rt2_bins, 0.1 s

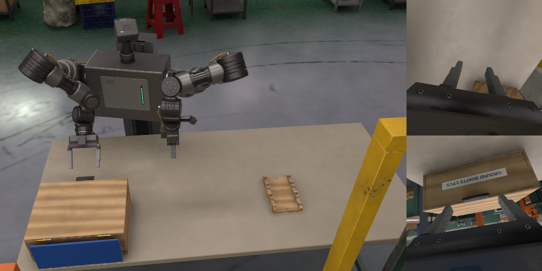R 479 -87 161, 72 17 -68, -23 97 0, 97. L 407 267 221, 0 0 -100, 97 23 0, 49. Base. Camera 1569 519 1259, -77 -9 -63, -12 99 1

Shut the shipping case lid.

0 121 126 135 126 137 128 26 128 128 128 128 128 128 141 128 128 128
